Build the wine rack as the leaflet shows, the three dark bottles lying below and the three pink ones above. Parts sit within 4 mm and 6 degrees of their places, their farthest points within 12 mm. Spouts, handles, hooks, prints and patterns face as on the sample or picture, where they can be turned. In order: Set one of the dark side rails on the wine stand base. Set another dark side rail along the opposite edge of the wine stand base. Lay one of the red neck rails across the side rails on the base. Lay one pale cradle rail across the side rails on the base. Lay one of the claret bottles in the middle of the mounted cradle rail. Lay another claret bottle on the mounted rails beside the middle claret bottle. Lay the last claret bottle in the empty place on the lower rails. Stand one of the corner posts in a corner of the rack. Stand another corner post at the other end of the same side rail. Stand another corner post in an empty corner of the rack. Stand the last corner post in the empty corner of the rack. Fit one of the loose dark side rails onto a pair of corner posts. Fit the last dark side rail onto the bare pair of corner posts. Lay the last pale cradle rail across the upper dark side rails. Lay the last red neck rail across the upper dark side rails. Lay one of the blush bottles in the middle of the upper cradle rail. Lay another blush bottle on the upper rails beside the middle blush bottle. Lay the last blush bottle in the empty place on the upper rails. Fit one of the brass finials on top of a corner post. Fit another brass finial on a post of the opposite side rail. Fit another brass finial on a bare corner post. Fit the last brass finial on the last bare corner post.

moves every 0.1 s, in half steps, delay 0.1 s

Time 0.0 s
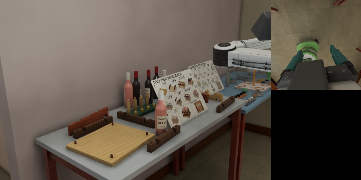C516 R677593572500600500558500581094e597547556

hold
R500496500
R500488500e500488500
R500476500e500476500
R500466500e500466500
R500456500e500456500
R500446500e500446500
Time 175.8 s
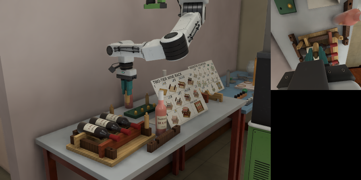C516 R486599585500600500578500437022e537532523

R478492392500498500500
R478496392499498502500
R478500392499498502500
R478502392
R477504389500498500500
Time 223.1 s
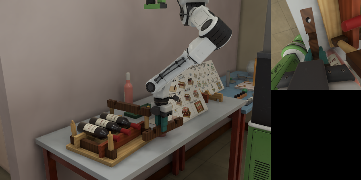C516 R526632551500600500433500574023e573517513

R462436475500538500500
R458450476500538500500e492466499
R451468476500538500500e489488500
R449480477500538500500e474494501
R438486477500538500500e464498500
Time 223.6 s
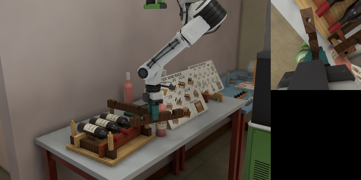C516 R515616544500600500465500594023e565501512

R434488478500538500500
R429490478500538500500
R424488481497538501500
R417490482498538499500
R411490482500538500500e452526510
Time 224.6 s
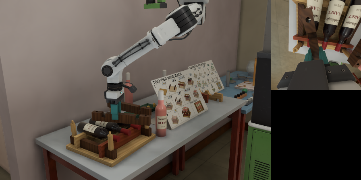C516 R473611535500600500530500595023e541509517

R398492488497534501500e425520536
R410494490499528502500e431520537
R424496491500522500500e442516536
R446498495500516500500
R467500496499510502500
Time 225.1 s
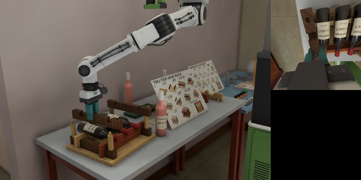C516 R447610532501600500556500583023e520515528

R486500497
hold
R500498500498500499500
hold
hold
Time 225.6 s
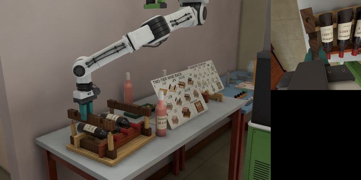C516 R444610532500600499558501581023e519516529

hold
R500500500
R500502500
R500508500499502497500
R498510499
R497514501
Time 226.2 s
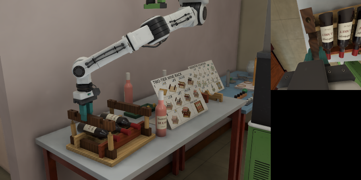C516 R444612532501600499559500581023e518517530

R499514502
R502514501
R503512499
hold
R502504501
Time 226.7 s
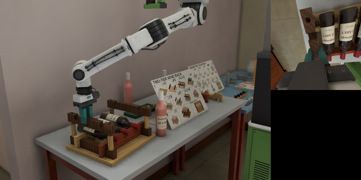C516 R444615532501600499559500581024e517519531

hold
hold
R504512501
R506522502
R505530504
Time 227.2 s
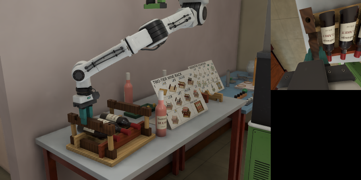C516 R444616532501600498559501581024e517521531

R504528501
R504528501
R504524500
R504516500
R503506499
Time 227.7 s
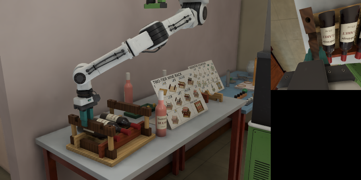C516 R444618532501600500559500581024e517522531

R503504499
hold
hold
R502502501498500499512
R500500500
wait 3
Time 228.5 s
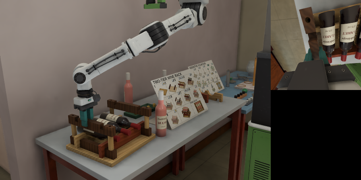C516 R444617532501600499559500581024e518522531

hold
hold
hold
hold
R502488501e497486497
R502474501
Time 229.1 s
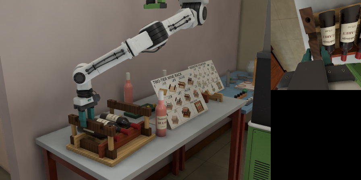C516 R444617532501600499559501581036e517521531

R502454501
R504440508
R511434523
R522438540501502498500e514446484
R531454560e516450487
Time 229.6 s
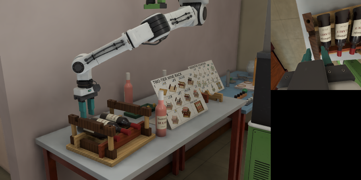C516 R446604535501600498559501581036e520510527

R539472578500502500500e512462490
R549488593500502500500e507470494
R553496600e501476498
R556500604501502498500e495480502
R556500602501504498500e492482505
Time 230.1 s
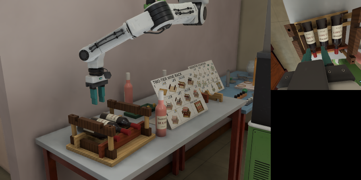C516 R457599558501600498560501580036e522502526

R557498600e483484511
R559500600502502501500e480490514
R560498599502502501500e474488518
R562500597501504498500
R562500597501504498500
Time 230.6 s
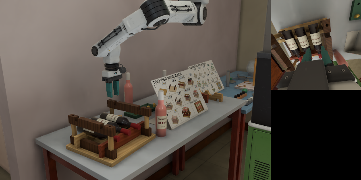C516 R472599584501600498562501578036e516498530

R564502598e465528526
R565500596500502500500e471546521
R566500594500502500500e474570525
R566502594500502500500e465568536
R566504594500504500500e452548550
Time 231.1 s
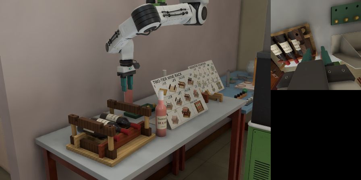C516 R489599609501600498564501577036e507511537

R568506593e442536564
R571506592
R571506592501502498500
R571506590502504501500
R572506588
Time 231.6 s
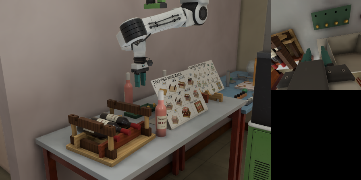C516 R507601633501600498566501575036e493522557

R574506589500502500500e456550614
R575506587501502498500e465548619
R577506586501504498500e474548623
R577506586
R577506586500502500500e490538637
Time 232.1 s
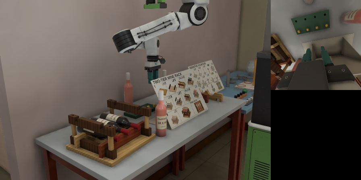C516 R524602653501600499568500573036e486533582

R580508585500502500500e498528640
R580506583502504501500
R581506581
R581506581502502501500
R584506580500502500500e543528620
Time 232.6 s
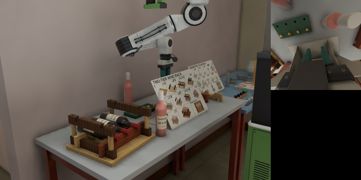C516 R547604677500600499570500572036e489544623

R584506578500504500500e548520618
R584506578e556518610
R584506578e563516602
R587506577503502499500e567510597
R588508575503504499500e571506592
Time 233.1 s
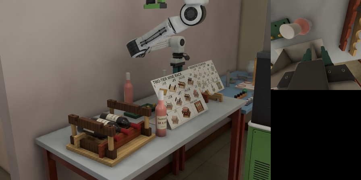C516 R569606698500600498571501570036e505549652

R586514572502504501500e575506585
R585518572e579504576
R581530568502502501500e580506566
R580540566503502499500
R577552562503504499500
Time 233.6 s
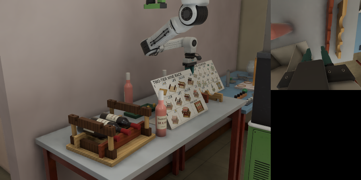C516 R591612716500600499573501569036e526550671

R574560559
R569568555
R566570552
R556564544503502499500
R546554536
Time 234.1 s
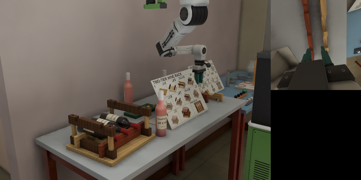C516 R610628730500600499574501567036e550554680

R529540526
R517526517502502501500
R505512508
hold
hold
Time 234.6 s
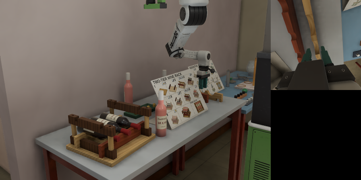C516 R617636735500600499575501566036e558555681

hold
hold
R499508502
R499520504501500498500
R499536502
R500546500
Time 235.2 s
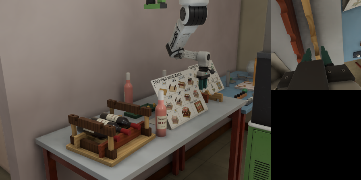C516 R616639735500600500575500566036e559556680

R501548498
R500540500
R500528500
R502518501
hold
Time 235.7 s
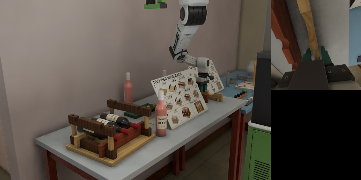C516 R616649735501600500575500566036e564559679

hold
hold
R498500499502498501464
hold
R500500500500500500500
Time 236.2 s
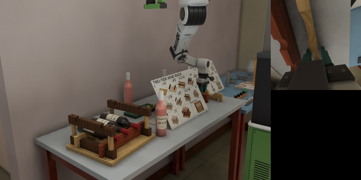C516 R616650735500600500574499567036e564559679

hold
hold
hold
hold
hold
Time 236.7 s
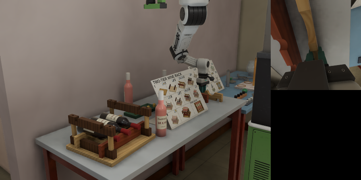C516 R616650735500600500575500567018e564559679

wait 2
R499488497
R497474497e479490505
R492454493
R488436487
R482416479
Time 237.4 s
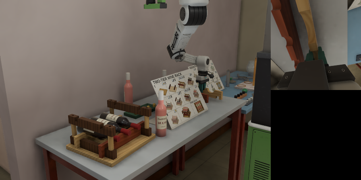C516 R615641734500600501575499567018e557557679

R475404474e430478498
R467400467e427474497
R461402460e426476492
R458402457e428478486
R455404454e433476486
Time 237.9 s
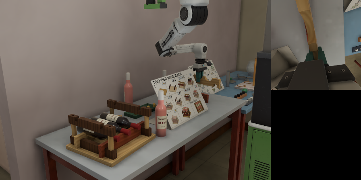C516 R606617725501600501575499567018e538552677

R455404454e435472485
R455406454e440472484
R455406454e444470484
R454408451e440454489
R451414448e435444487
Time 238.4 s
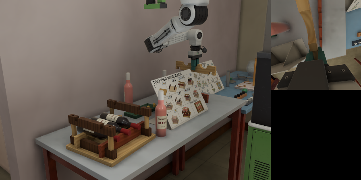C516 R594593713501600501575499567018e522544673

R446426444498502499500e430436481
R438444437498508499500e427438467
R432462430498514499500e426460447
R428478424500520500500e427480431
R425490421499524502500e428490418
